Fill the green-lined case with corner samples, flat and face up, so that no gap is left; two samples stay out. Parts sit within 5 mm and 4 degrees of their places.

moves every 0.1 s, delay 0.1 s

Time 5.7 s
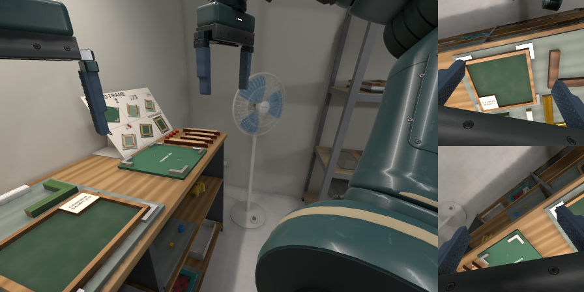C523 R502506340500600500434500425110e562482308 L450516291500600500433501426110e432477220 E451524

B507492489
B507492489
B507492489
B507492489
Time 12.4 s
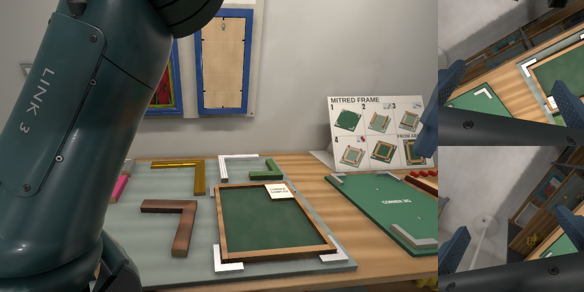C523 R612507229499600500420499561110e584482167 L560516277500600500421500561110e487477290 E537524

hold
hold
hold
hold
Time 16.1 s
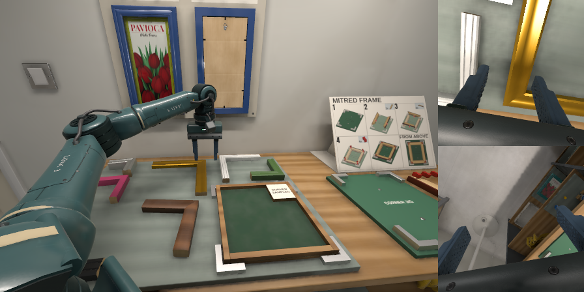C523 R612506229499600500420500561110e584482166 L485572387500600499400500494056e430531337 E537524

L493511511501498500500
L497505505
L499501501
hold
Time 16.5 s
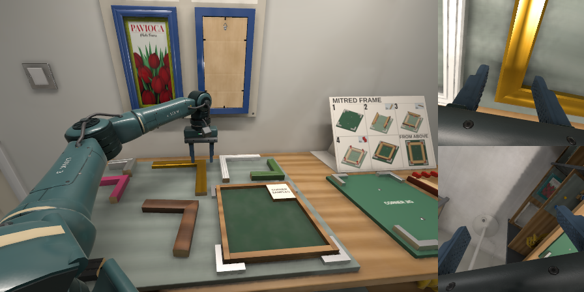C523 R612506229499600500420500561110e584482166 L483575390500600500400500493056e430533337 E537524

hold
L499505500500499500500
L498510500
L497514500
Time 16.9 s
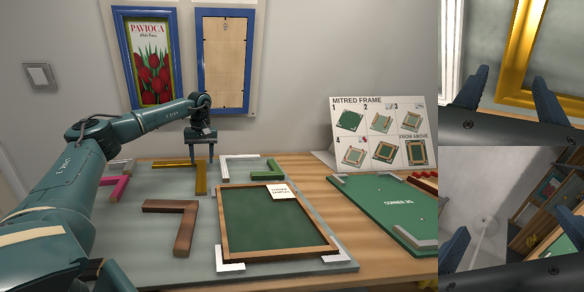C523 R612506229499600500420500561110e584482167 L482577390500600500400500492056e429533337 E537524

L498515500500500499489
L499511500
L500506500500500500500
L501503500
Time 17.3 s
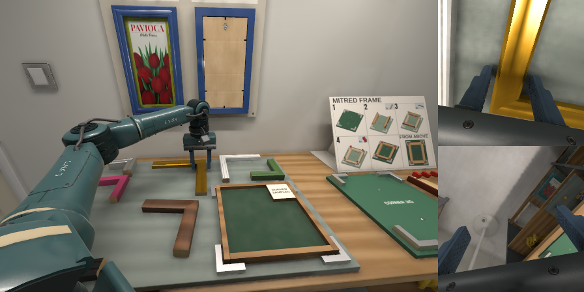C523 R612506229499600500420500561110e584482167 L482582390501600500400501492045e428535337 E537524

hold
L500500500
L500499500500500500479
hold
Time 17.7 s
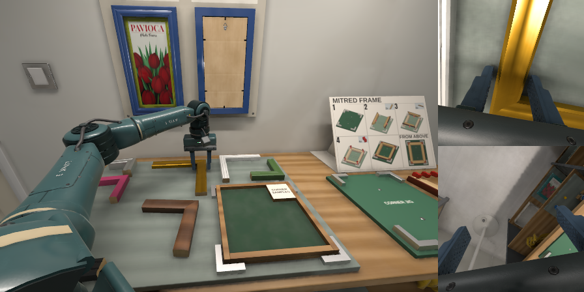C523 R612506229499600500420500561110e584482167 L482582390501600500400501492036e428535337 E537524

L500500500
hold
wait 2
L500493500
L500484500
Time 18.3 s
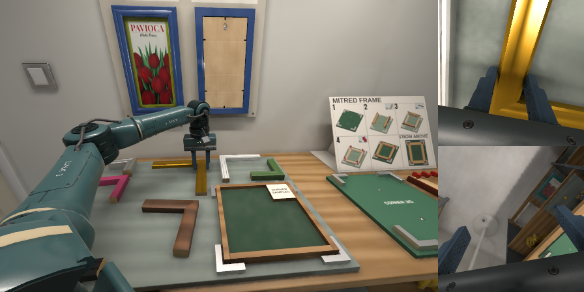C523 R612506229499600500420500561110e584482167 L482582389501600500400501492035e428535337 E537524

L501476498500498500500
L502473495500494501500
L504480489500485501500
L506490482500476500500
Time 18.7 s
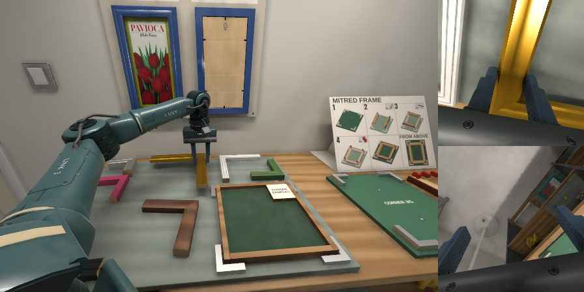C523 R612506229499600500420500561110e584482166 L482572388500600500401500484035e429532337 E537524

L508497476500467500500
L510500472500462500500e491498496
L511500470499460500500e492496496
L511500469499459500500
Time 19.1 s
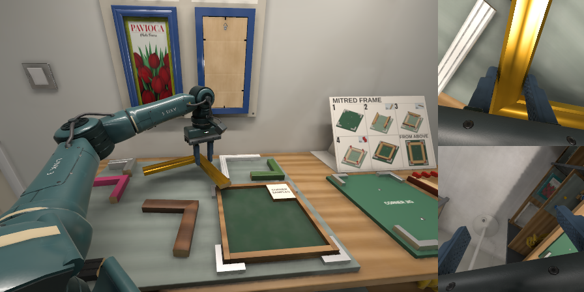C523 R612507229499600500420500561110e584482166 L486570377500600501422501438035e425531335 E537524

L512500469500458500500
L511500470500458500500
L511499470500459500500
L511499470500459500500
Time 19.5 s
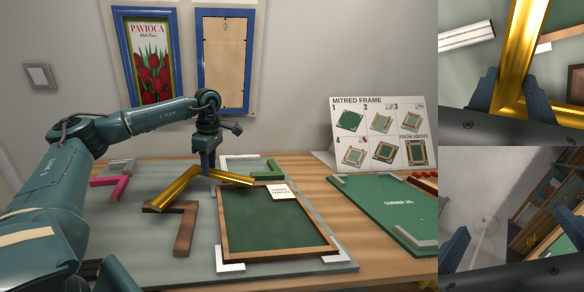C523 R612507229499600500420500561110e584482166 L491571363500600501474501403035e423531334 E537524

L512500470500459499500e500495499
L512500470500459499500
L511500470500458499500
L511500470500458498500
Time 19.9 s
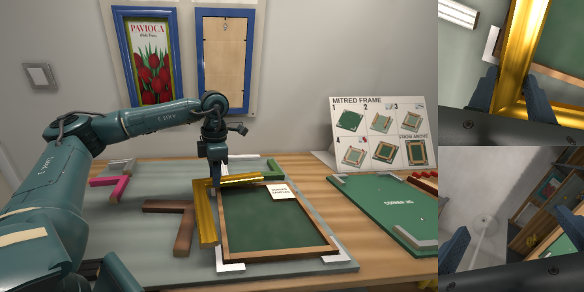C523 R612507229499600500420500561110e584482166 L496570350500600501536501407035e424530334 E537524

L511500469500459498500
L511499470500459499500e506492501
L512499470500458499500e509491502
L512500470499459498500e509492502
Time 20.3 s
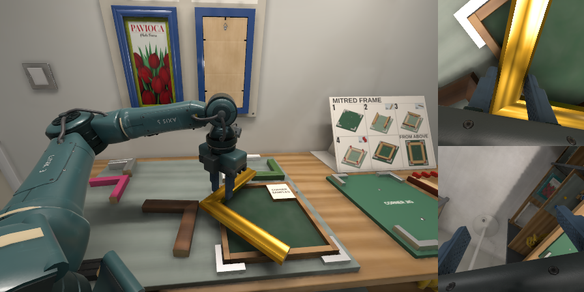C523 R612506229499600500420500561110e584482167 L501570336502600503584500446035e427527335 E537524

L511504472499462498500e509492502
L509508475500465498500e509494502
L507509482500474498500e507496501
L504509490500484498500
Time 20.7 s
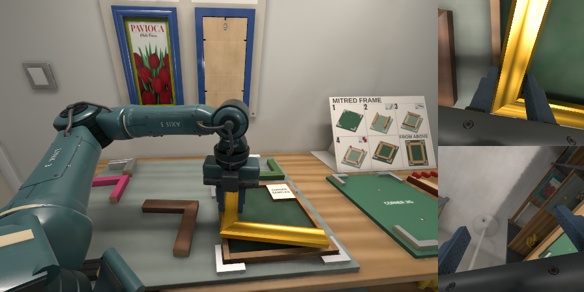C523 R612507229499600500420500561110e584482167 L506573325503600504600497498024e430524335 E537524

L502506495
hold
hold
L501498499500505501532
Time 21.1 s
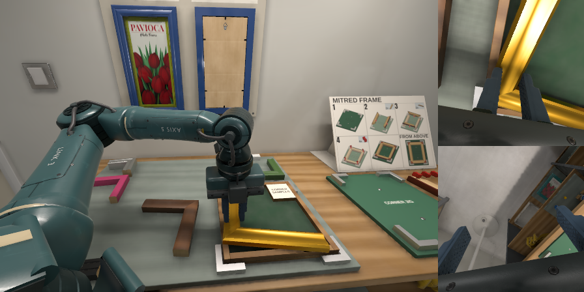C523 R612506229499600500420500561110e584482167 L507575323504600504600496507024e431524336 E537524

L502496498499512502500
L504496496499523502500
L506499495499532502500
L507500494499539502500
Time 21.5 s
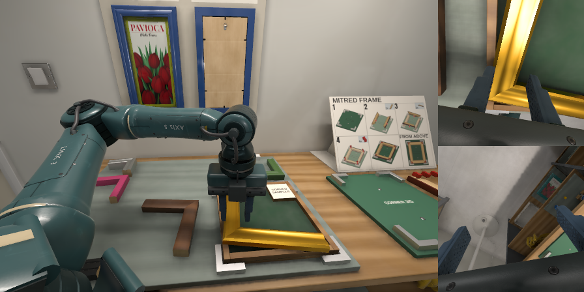C523 R612506229499600500420500561110e584482167 L508573321502600502598498482050e434524337 E537524

L508500493499542502500
L508500493499543501500e512498502
L508500493499544501500
L508500493499543500500
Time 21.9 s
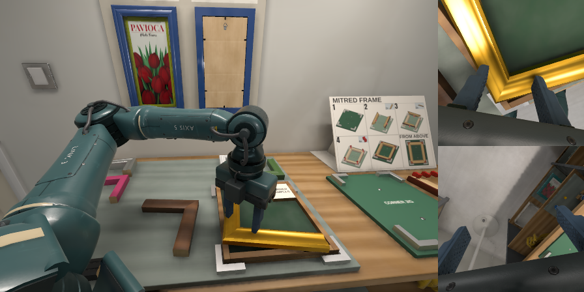C523 R612506229499600500420500561110e584482167 L511573318500600500567500426056e439524338 E537524

L508500493498542499500
L508500493499540499500
L507500494499536499500
L505500496499527499500
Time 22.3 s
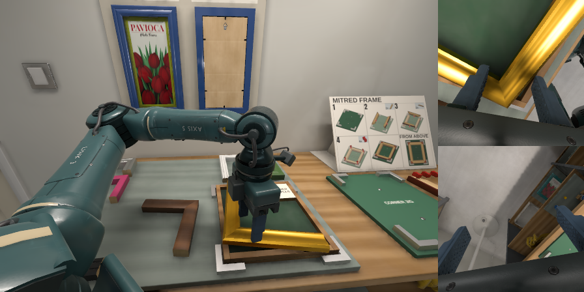C523 R612506229499600500420500561110e584482167 L515573315501600498511498401056e443526339 E537524

L503500498499516499500
L502500499499507500500
L501500499500502500500
hold
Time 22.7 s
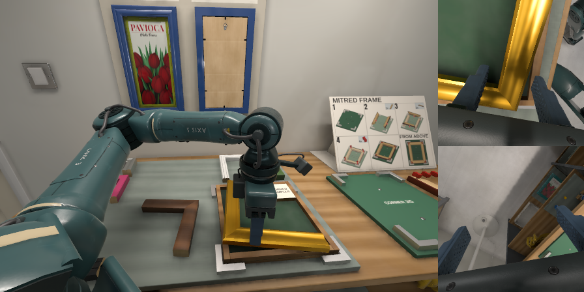C523 R612506229499600500420500561110e584482167 L516573314501600497490497401056e445527340 E537524

hold
L499503500e498497499
L498507499500499501500
L497510498
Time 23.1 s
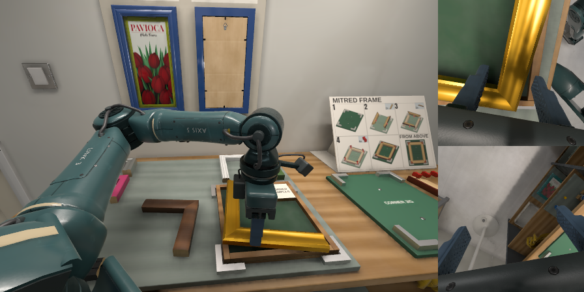C523 R612506229499600500420500561110e584482167 L516574314501600497490497401056e444526339 E537524

L498511498501500500489
L499508500501500500500
L500504500
L500502500
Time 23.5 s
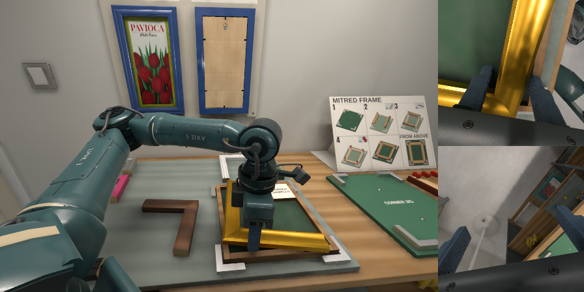C523 R612506229499600500420500561110e584482167 L515578313501600498490498400045e444527340 E537524

hold
hold
L500500500500500500479
hold
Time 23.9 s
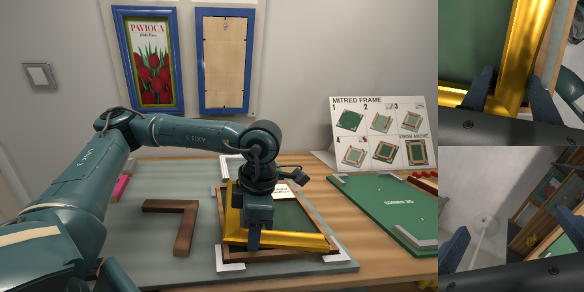C523 R612506229499600500420500561110e584482167 L515578313500600498490498400041e444528340 E537524

hold
hold
hold
hold
L500493500
